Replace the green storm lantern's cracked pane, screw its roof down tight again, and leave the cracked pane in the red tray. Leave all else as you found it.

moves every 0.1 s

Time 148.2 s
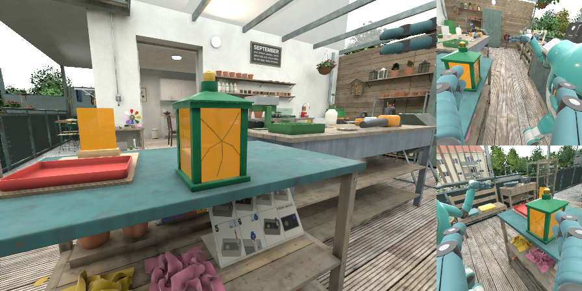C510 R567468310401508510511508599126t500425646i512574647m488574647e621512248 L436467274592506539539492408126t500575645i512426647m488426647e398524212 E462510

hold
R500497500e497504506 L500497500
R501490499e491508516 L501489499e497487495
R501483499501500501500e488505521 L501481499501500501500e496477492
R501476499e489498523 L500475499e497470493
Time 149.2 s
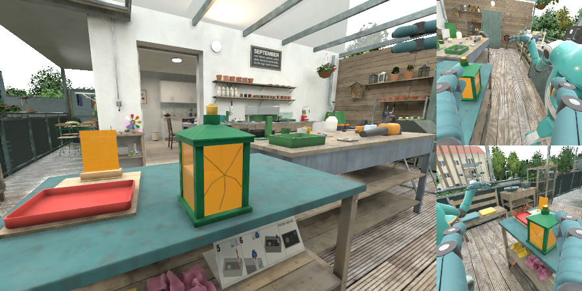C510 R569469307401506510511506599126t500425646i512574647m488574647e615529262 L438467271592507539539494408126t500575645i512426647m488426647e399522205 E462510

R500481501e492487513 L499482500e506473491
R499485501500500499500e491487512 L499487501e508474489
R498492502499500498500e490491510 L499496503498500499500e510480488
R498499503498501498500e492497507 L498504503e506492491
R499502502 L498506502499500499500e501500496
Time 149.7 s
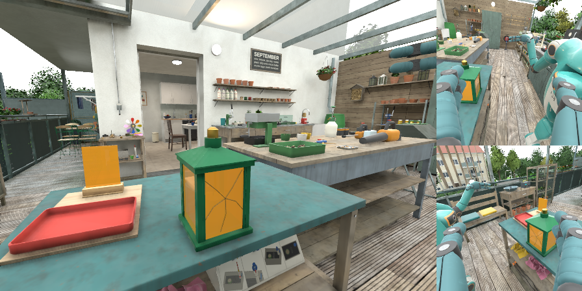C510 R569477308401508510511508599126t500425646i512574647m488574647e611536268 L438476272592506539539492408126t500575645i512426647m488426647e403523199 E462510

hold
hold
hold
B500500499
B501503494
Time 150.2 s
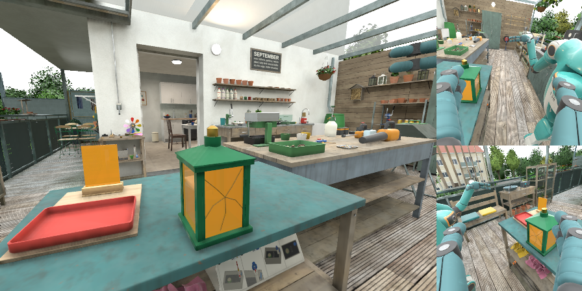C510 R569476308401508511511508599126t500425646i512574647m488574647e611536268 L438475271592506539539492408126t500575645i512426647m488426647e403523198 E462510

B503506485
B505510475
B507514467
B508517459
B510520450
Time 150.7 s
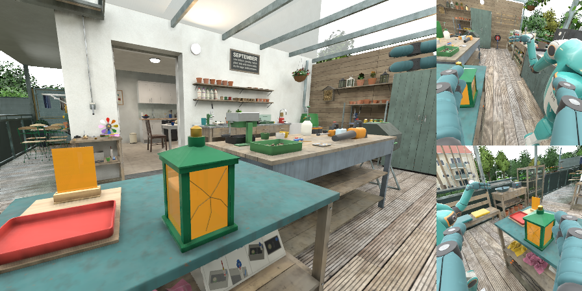C510 R569476308401508511511508599126t500425646i512574647m488574647e611536270 L438475271592506539539492408126t500575645i512426647m488426647e404523197 E462510

B512523443
B513526437
B515528432
B516529428
B517530424
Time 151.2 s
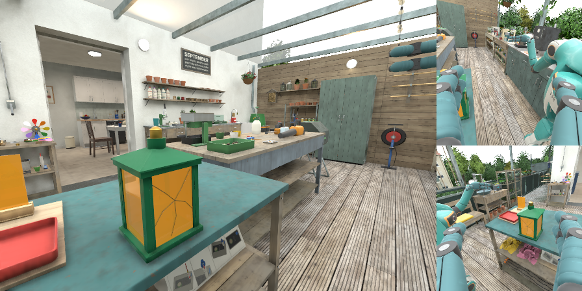C510 R569476308401508511511508599126t500425646i512574647m488574647e611536271 L438475271592506539539492408126t500575645i512426647m488426647e405523196 E462510

B517531421
B517531420
B517531421
B517531422
B516531424
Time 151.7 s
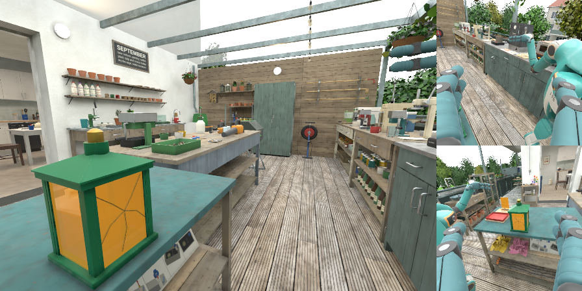C510 R569476308401508511511508599126t500425646i512574647m488574647e611536271 L438475271592506539539492408126t500575645i512426647m488426647e405523196 E462510

B516530426
B515528430
B514525436
B512523443
B510520449
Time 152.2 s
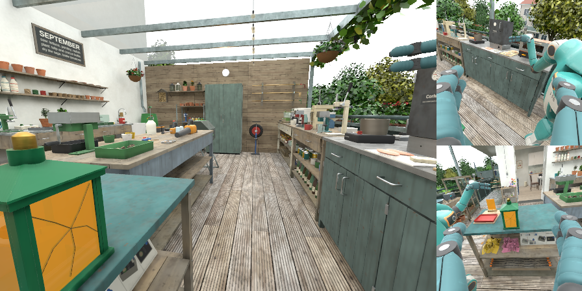C510 R569476308401508511511508599126t500425646i512574647m488574647e611535270 L438475271592506539539492408126t500575645i512426647m488426647e404523197 E462510

B508517457
B507514466
B505511475
B503507483
B501503492
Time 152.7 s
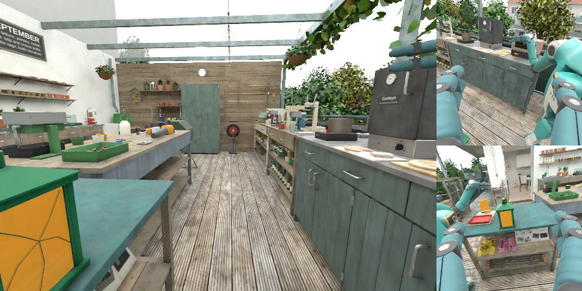C510 R569476308401508511511508599126t500425646i512574647m488574647e611535268 L438475271592506539539492408126t500575645i512426647m488426647e403523198 E462510

hold
hold
hold
hold
hold
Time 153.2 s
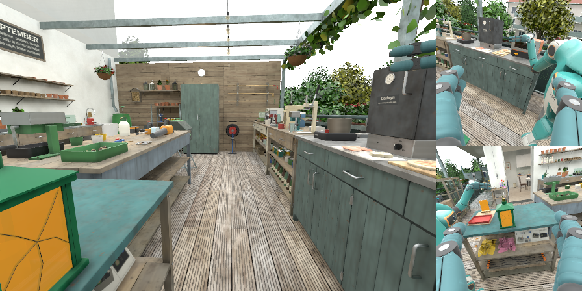C510 R569476308401508511511508599126t500425646i512574647m488574647e611535268 L438475271592506539539492408126t500575645i512426647m488426647e403523199 E462510

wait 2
E512501
E536503
E569507
E600510
E626512
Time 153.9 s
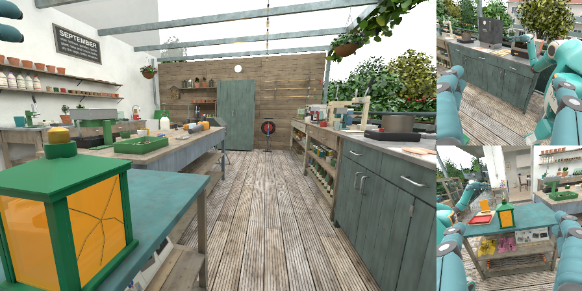C511 R587475288406508534535508593126t500425646i512574647m488574647e618535239 L451474285599506516516492402126t500575645i512426647m488426647e399522222 E476511

E642513
E645514
E636513
E617511
E587508
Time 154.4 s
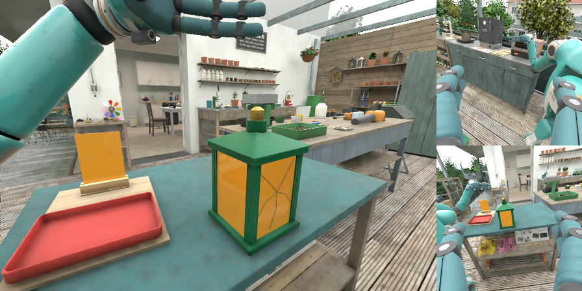C515 R607474217449508586586508550126t500425646i512574647m488574647e600533160 L499472301586506449450492414126t500575645i512426647m488426647e420520286 E515515

E552505
hold
hold
hold
hold
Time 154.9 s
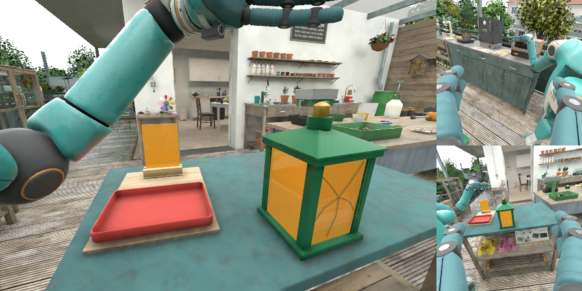C516 R602473191472508596596508528126t500425646i512574647m488574647e581533137 L518472299571506430431492428126t500575645i512426647m488426647e437520303 E529516

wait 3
Rt500495498i500505498m500505498
Rt500486491i500515492m500515492
Rt500478485i500523486m500523486
Rt500479483i500523485m500523485
Rt500486488i500515489m500515489
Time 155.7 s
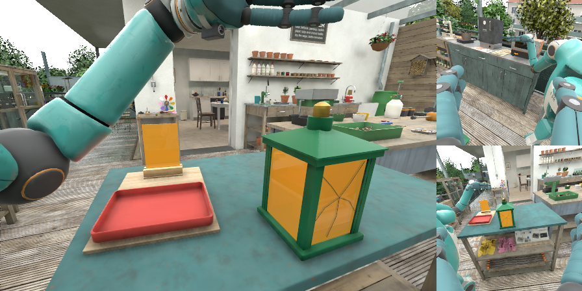C516 R602473191472508596596508528126t500402630i512598633m488598633e581533137 L518472299571506430431492428126t500575645i512426647m488426647e437520303 E529516

hold
Ri500503497m500503497
Rt500499499
R500501503 L501500501501500501500t500496500i500504500m500504500
R500506516498500501500 L505502506506500504500t500488500i500512500m500512500
R500511532496499503500 L509504512511500508500t500488500i500512500m500512500
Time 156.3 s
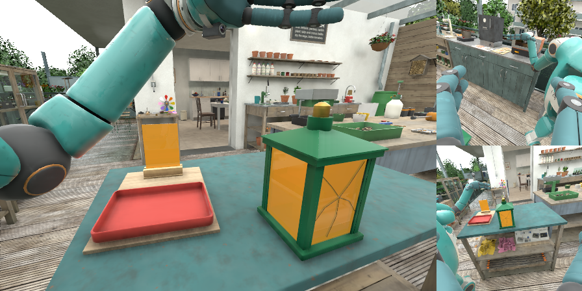C516 R602474194472509595596509528126t500398626i512602628m488602628e581533139 L518472300571511431431493428121t500570646i512432647m488432647e437518304 E529516

R500515543495499504500 L512504516514500511500t500490500i500511500m500511500
R499517549494500504500 L513505517515501513500t500493500i500511500m500511500
R498518551494500504500 L513505517516501514500t500495500i500511500m500511500
R497519551494500503500 L513505517517501514500t500495500i500511500m500511500
R495519550494500502500 L514504517517501514500t500494500i500511500m500511500
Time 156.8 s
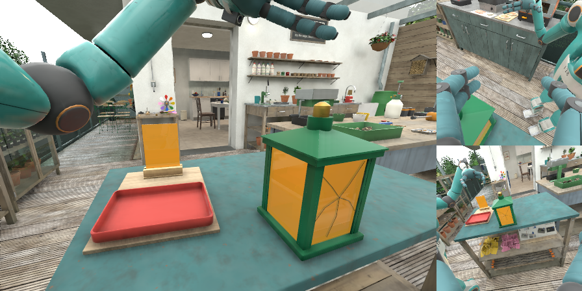C516 R601484221469517593594519528126t500398626i512602628m488602628e584536148 L525476309563546437431497428090t500557646i512450647m488450647e443498313 E529516

R493520550494500502500 L514504517517501514500t500492500i500511500m500511500e510456512
R490521549494500501500 L513505516518501514500t500491500i500511500m500511500e505451510
R488522548493500500500 L513505517518501514500t500491500i500512500m500512500e510455506
R486522547493500499500 L513504516517501514500t500491500i500512500m500512500e517457502
R485524547494500499500 L514506516516501514500t500491500i500506500m500506500e521461498
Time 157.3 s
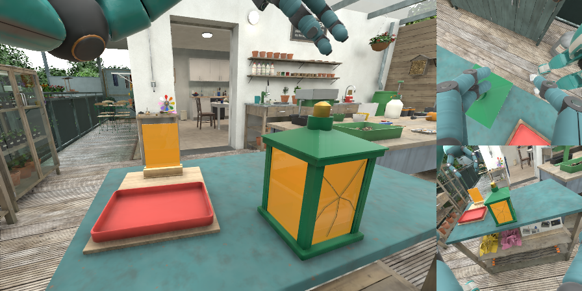C516 R596494245468527591594523526126t500398626i512602628m488602628e587538159 L532479318546576454429501430064t500546646i512465647m488465647e451474318 E529516

R482523545494500498500 L514504516517502514500t500492500i500506500m500506500e523460495
R480525544494500497500 L514506516516502515500t500489500e527464492
R479526542494499496500 L515507516516502515500t500497499i500504499m500504499e530467489
R478527542495499495500 L515507516517503514500t500486497i500512497m500512497e532471485
R476528540495499494500 L514509516516502514500t500494500i500501500m500501500
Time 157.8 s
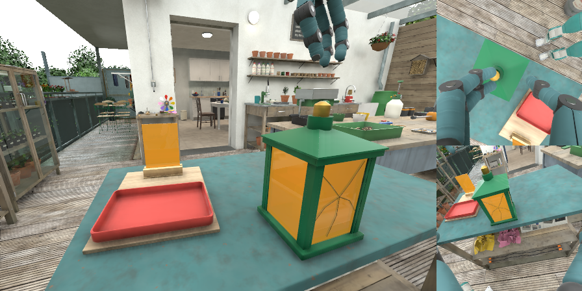C516 R584510272468540586594521526126t500398626i512602628m488602628e586541173 L540483328518597482425502434039t500532645i512475646m488475646e466455312 E529516

R474529538495499494500 L513511514514502513500t500487497i500507498m500507498
R473532535495498494500e489507524 L510518512511502510500t500501501i500495501m500495501
R472533535496497493500e486508524 L508520509508502508500
R471533533497497492500e487506521 L504513505505501504500
R470533530497496491500e487505518 L502503501502500501500
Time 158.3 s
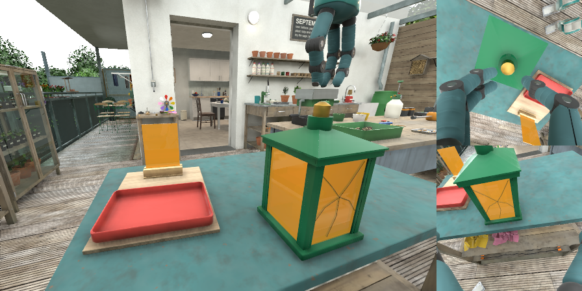C516 R569527292470551581595510529126t500398626i512602628m488602628e580544186 L544491334500600500423500436036t500527645i512474646m488474646e479453305 E529516

R470534528497496491500e485504518
R472532529498496492500e485503519
R477526530498497495500e487502521
R484519528499499498500 L500501500
R491509517500500499500
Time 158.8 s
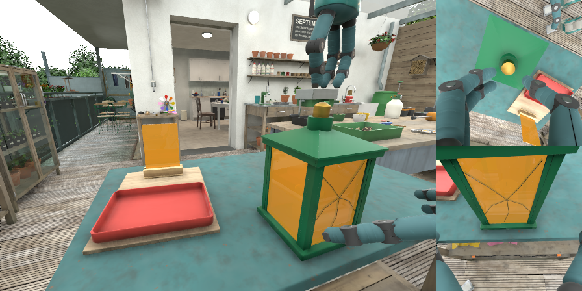C516 R555543308471557577594500535126t500398626i512602628m488602628e573545197 L544492335500600500423500436037t500528646i512473646m488473646e479453305 E529516

R497502505
hold
hold
hold
hold
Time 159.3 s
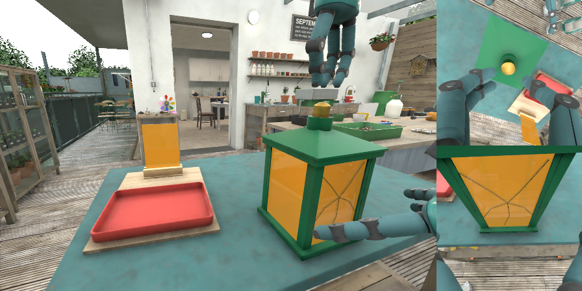C516 R554544309472557577594500534126t500398626i512602628m488602628e572545198 L544492335500600500423500436037t500528646i512473646m488473646e479453305 E529516

R496503510499500500500t500508507i500490506m500490506 L501514499500505500500
R491506520498501500500t500512510i500486508m500486508 L501526499500510500500
R490507524t500512510i500487508m500487508 L500528500500508500500
R491505522t500512509i500488508m500488508 L500522501
R495502513t500512508i500489508m500489508 L500513500
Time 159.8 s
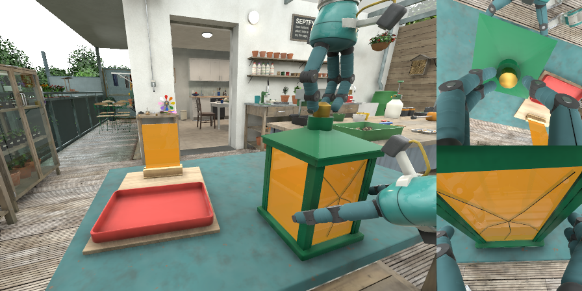C516 R550547319472559576594500534126t500413638i512586639m488586639e570543206 L545503334500600500417500444037t500528646i512473646m488473646e477459307 E529516

Rt500512507i500489507m500489507
Rt500511506i500488506m500488506
Rt500509504i500488504m500488504 L500501500
Rt500497498i500501499m500490502
Rt500494497i500503499m500496501
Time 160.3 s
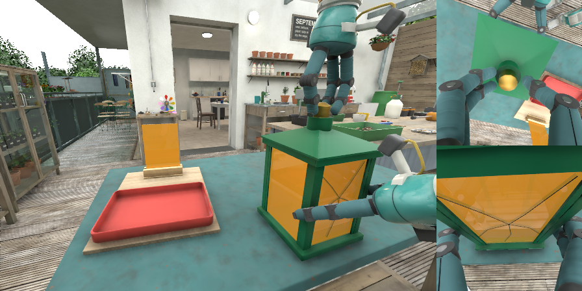C516 R550547320473559576594500534126t500422643i512576644m488572646e570543207 L545504334500600500417500444037t500528646i512473646m488473646e477460308 E529516

Rt500501500i500493503
Rt500507503i500488505m500493503 L500499500
Rt500510505i500486505m500491504
Rm500491503
Ri500490503 Lt500496500i500504500m500504500
Rt500509503i500491503 Lt500495500i500510500m500510500
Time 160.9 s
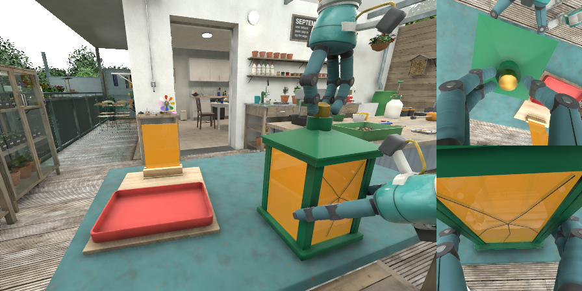C516 R550547319473558576594500534126t500420643i512573646m488570647e570543207 L545504334500600500417500444036t500527646i512474646m488474646e477460308 E529516

Ri500492503 Lt500495500i500505500m500505500
L499499500t500495500i500505500m500505500
L499499500500499500500t500495500i500504500m500504500
Lt500496499i500503499m500503499
L500500500500498500500t500488495i500510496m500510496
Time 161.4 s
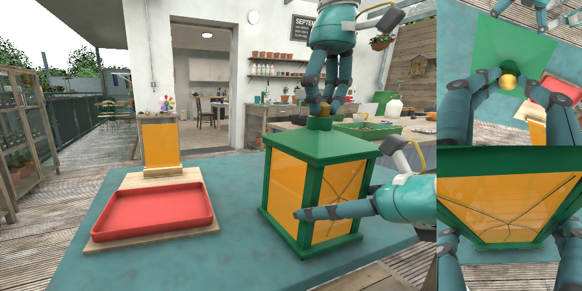C516 R550547320473559576594500533126t500421643i512573646m488570647e570543207 L545503334500600500417500444022t500520646i512481647m488481647e476460308 E529516

L500500500500492500500t500479490i500517493m500517493
L500500500500484500500t500478489i500517493m500518493
L500499500500468499500t500477489i500518493m500518493
L500498500500452499500t500477489m500518493
L500498500500445499500t500476488i500519492m500519492
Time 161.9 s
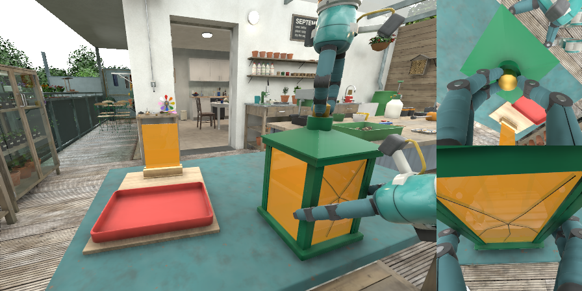C516 R550547319473559576594500533126t500421643i512573646m488570647e570543207 L545504334500600500453500412017t500518644i512484645m488483645e477460308 E529516

L501498500501444500500
L500498500501444500500t500475488
L500498500501444499500m500520492
L500498500500444499500
L500498500500444499500
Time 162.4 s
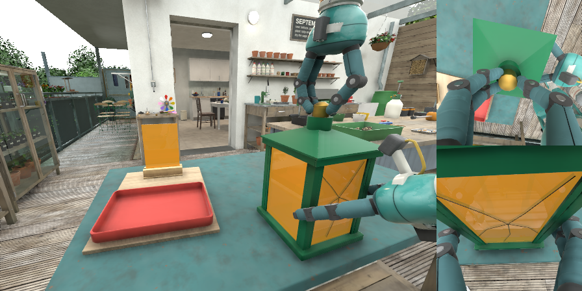C516 R550547319473559576594500533126t500421643i512573646m488570647e570543207 L545504334500600500554500416017t500518644i512484645m488483645e477460307 E529516

L500498500501444499500
L500498500501443499500
L500498500500444499500t500477489i500518493m500519493
L500498500500444499500
L500498500501444499500
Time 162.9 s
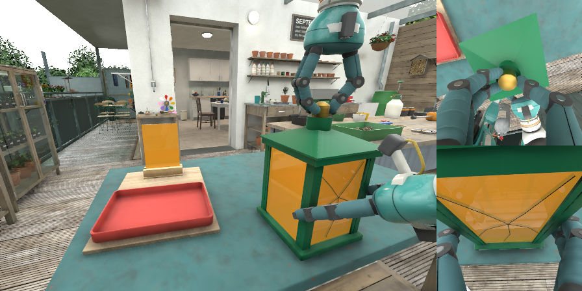C516 R550547319473559576594500533126t500421643i512573646m488570647e570543207 L545504334500600500600500506017t500517644i512483646m488483646e477460307 E529516

L500498500501444499500t500478490m500518493
L500498500500444499500e502503499
L500498500500444499500t500479490i500517493m500517493
L500498500500444500500t500480491m500516494
L500498499500444500500i500516494
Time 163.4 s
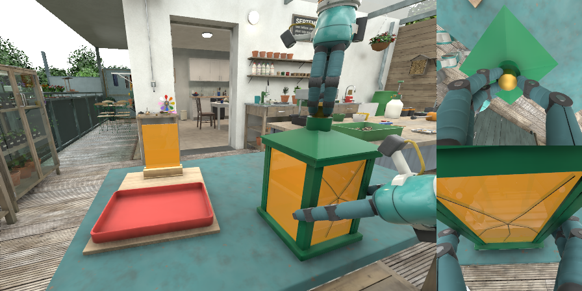C516 R550547319473559576594500534126t500421643i512573646m488570647e570543206 L545504335500600500543500590017t500518644i512483646m488483646e478461307 E529516

L500498499501443499500
L500498499501444499500
L500498499500444499500t500481491i500515494m500515494
L500499499500444499500
L500498499501444500500t500481492m500514495
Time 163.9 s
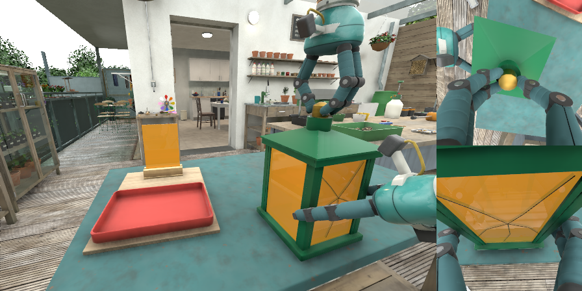C516 R550547319473559576594500533126t500421643i512573646m488570647e570543206 L544504335501600500441501581017t500518644i512484646m488484646e477461308 E529516

L500498499500444500500
L501499498500444499500
L501499499501448499500
L501498499501467500500t500482492i500513495m500513495
L501498499500489500500
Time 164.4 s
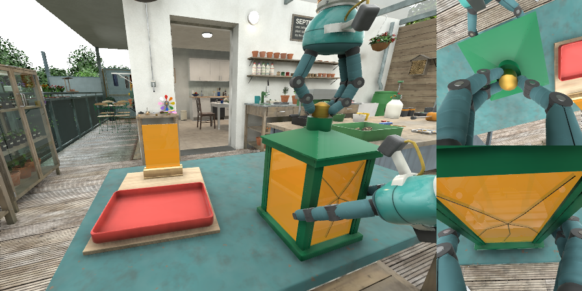C516 R550547319473559576594500533126t500421643i512573646m488570647e570543207 L544504335500600500400500503017t500518645i512484646m488484646e477461307 E529516

Li500512495
Lm500512495
Lt500486495i500509497m500509497
Lt500495498i500503499m500503499
L501499500500502500500t500501500i500499500m500499500
L500499500500506500500t500502500i500498500m500498500
Rt500510504m500493502 L500499500500514500500t500502500i500497500m500497500
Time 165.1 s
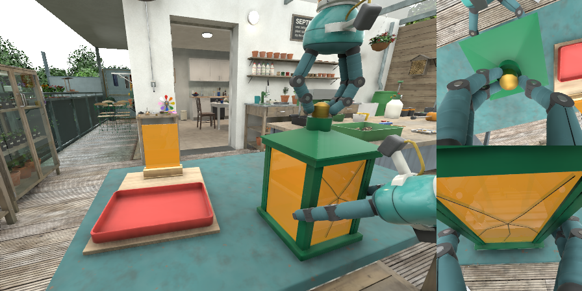C516 R550547320473559576594500533126t500421643i512573646m488570647e570543207 L545503335500600500400500506022t500521645i512482646m488482646e477461307 E529516

L500500500500531500500t500502500i500497500m500497500
L500500500500548501500
L500500501500555501500t500501499
L500500501499556501500i500498500m500498500e501502500
L500500501499556501500
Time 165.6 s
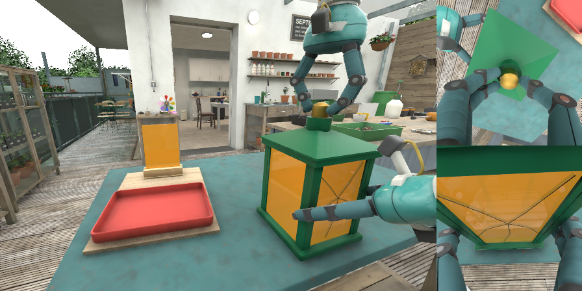C516 R550547320473559576594500533126t500421643i512573646m488570647e570543207 L545503335500600500439500579027t500524645i512479646m488479646e477461307 E529516

L501500500500557501500t500501500i500498500m500498500
L501499500500557500500t500501501
L501500500499556501500
L500500500500557501500i500499500
L501500500500557500500
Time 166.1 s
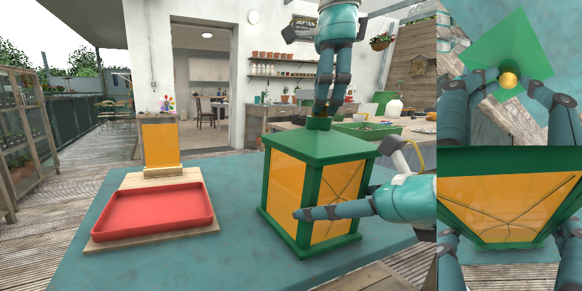C516 R550547320473559576594500534126t500421643i512573646m488570647e570543207 L545503335500600500540500592030t500525645i512477646m488477646e478460307 E529516

L500500500500557501500
L500499499500557501500
L501500499499556501500
L500500500499557501500
L500500500500557500500
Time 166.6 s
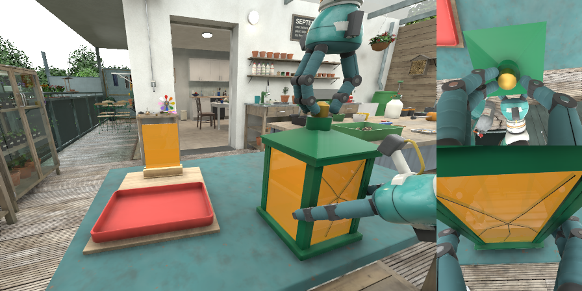C516 R550547320473559576594500534126t500421643i512573646m488570647e570543207 L545503334500600500600500507031t500525646i512477646m488477646e478459307 E529516

L500499499500556500500
L500500499500557501500
L500500500500557501500
L499500500499556501500
L499499500499556501500
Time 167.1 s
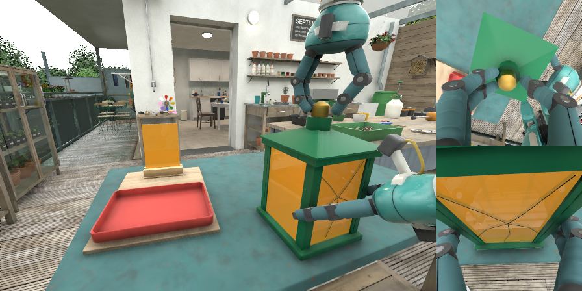C516 R550547320473559576594500534126t500421643i512573646m488570647e570543207 L545503334500600500554500416031t500525646i512477646m488477646e477459307 E529516

L499499500499557500500e499503501
L500500500499557500500
Ri500493502 L500501500500557501500
L499500500500557501500
L499500501500557501500
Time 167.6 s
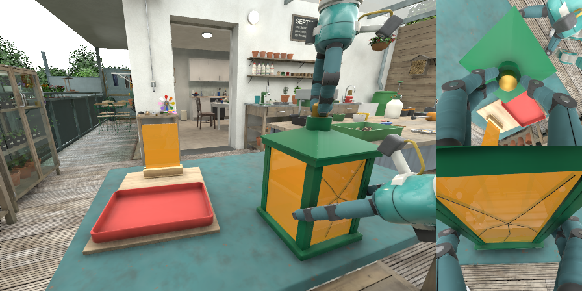C516 R550547320473559576594500534126t500421643i512573646m488570647e570543207 L545503334500600500451500413031t500525646i512477646m488477646e477459308 E529516

L499500501500552500500
L500500500499533500500
hold
L501500500500502500500
hold
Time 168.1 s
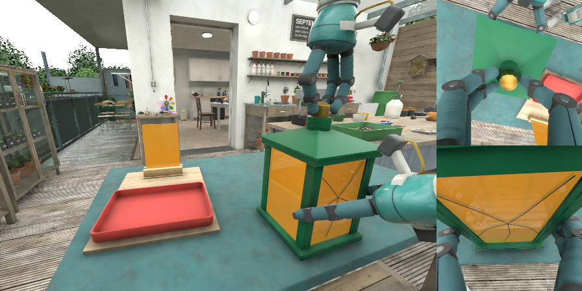C516 R550547320473559576594500534126t500421643i512572646m488570647e570543207 L545503334500600500415500448031t500525646i512477646m488477646e477459308 E529516

L500500500
Lt500496500i500504500m500504500
L499500500t500495500
L498500500500499500500t500495500i500504500m500504500
Lt500499500i500500501m500500501
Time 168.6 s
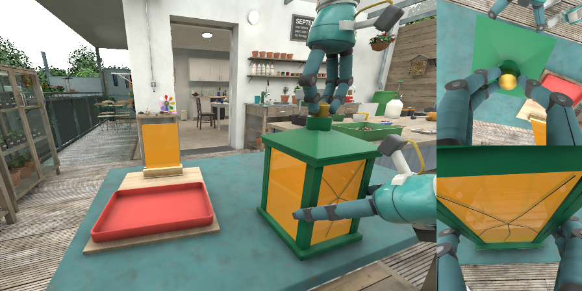C516 R550547320473559576594500534126t500421643i512572646m488570647e570543207 L544503334500600500415500447023t500520646i512480646m488480647e476459308 E529516

L500500500500498500500t500490497i500507498m500507498
L500500500500493500500t500479490i500517493m500517493
L500500500500485500500t500471484i500523490m500524490
L501500500500468500500t500474487i500520492m500521492
L501499500500452500500m500521492
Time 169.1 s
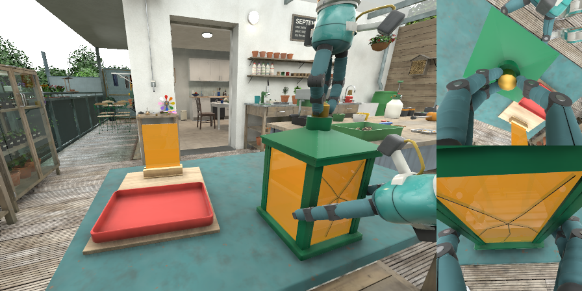C516 R550547320473559576594500534126t500421643i512572646m488570647e570543207 L544503334500600500440500420017t500517644i512483646m488482646e476459308 E529516

L501499500501445499500t500475488
L501499500501443499500t500476488i500518493m500520492
L500499501500444499500
L500499501500444499500t500477489i500517493m500519492
L500499501500443499500
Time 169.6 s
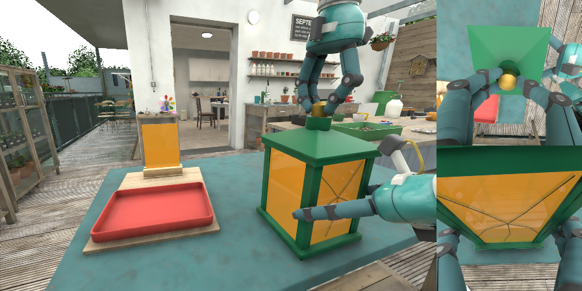C516 R550547320473559576594500534126t500421643i512572646m488570647e570543207 L545503334500600500541500409017t500517644i512483646m488482646e476459308 E529516

L500499501500443499500m500519493e502503500
L500499501501443500500
L500499500501443500500
L500499500500443499500
L499499500500444499500
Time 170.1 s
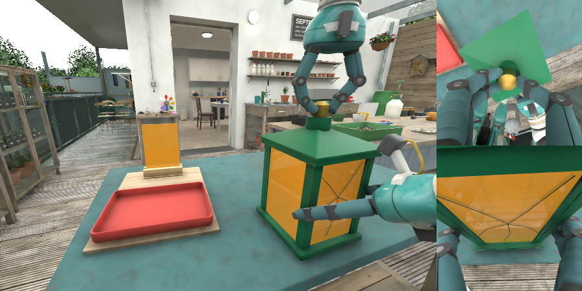C516 R550547320472559576594500534126t500421643i512572646m488570647e570543207 L545503334500600500600500493017t500517644i512483646m488482646e477460307 E529516

L499499500500443499500t500478490i500517494m500518493
L499499500501443500500
L499499500501443500500
L499499500500443499500t500478490i500515494
L499499500500443499500t500479491m500516494
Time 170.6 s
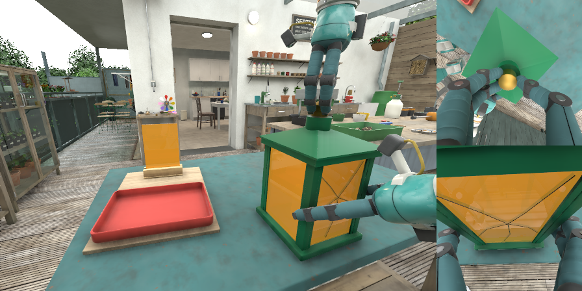C516 R550547319472559576594500534126t500421643i512572646m488570647e570543207 L545503335500600500553500585018t500518645i512483646m488482646e477460307 E529516

L499499500500443499500t500480491i500514494
L500499499501443500500t500481492i500513495
L500499499501444500500m500515495
L500499499500444499500e500504501
L500499499500443499500t500482492i500512495m500514495
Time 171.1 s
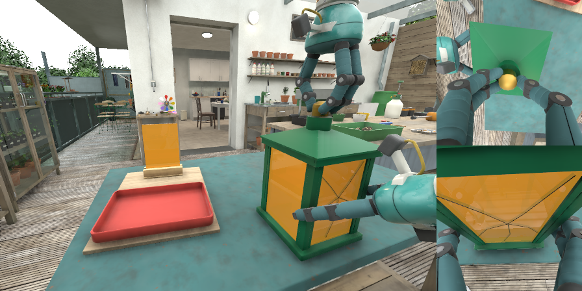C516 R550547319472559576594500534126t500421643i512572646m488570647e570543207 L544503335500600500451501587018t500518645i512483646m488482646e477461308 E529516

L500499499500443500500
L500499499501443500500m500513495
L500499499501443499500
L500499499501447499500
L500499500500467500500
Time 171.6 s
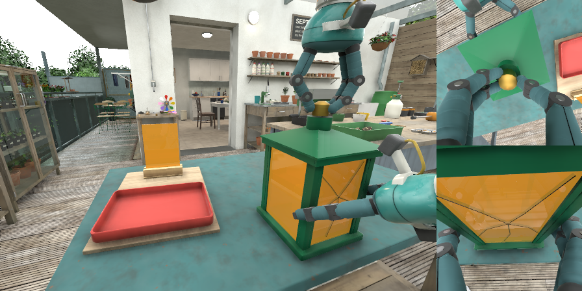C516 R550547319472559576594500534126t500421643i512572646m488570647e570543207 L544503334500600500401500511018t500518645i512483646m488482646e477461308 E529516

hold
Rt500511504i500494502
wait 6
Lt500491497i500506498m500507498
L500499500500501500500t500501500i500501500m500501500
L500499500500506500500t500502500i500499500m500499500
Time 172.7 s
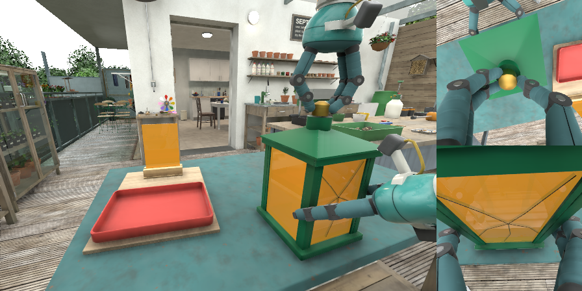C516 R550547320472559576594500534126t500422643i512573646m488570647e570543207 L544503335500600500400500502020t500519645i512482646m488482646e477461308 E529516

L500499500500514500500t500502500i500498500m500497500
L500499500500531500500t500503500i500496500m500496500
L500500501500547500500
L500500501499554501500
L500500500499557501500t500501500
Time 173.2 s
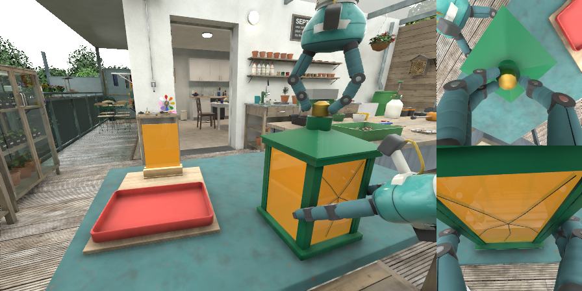C516 R550547320473559576594500534126t500422643i512573645m488571647e570543207 L544503335500600500422500563028t500523645i512478647m488477647e477461308 E529516

L501500500500558501500t500501500i500499500
L501500501500557501500t500501500i500499500
L501500500500557501500t500501500i500499500m500499500
L501500500499557500500
L500500500499556500500
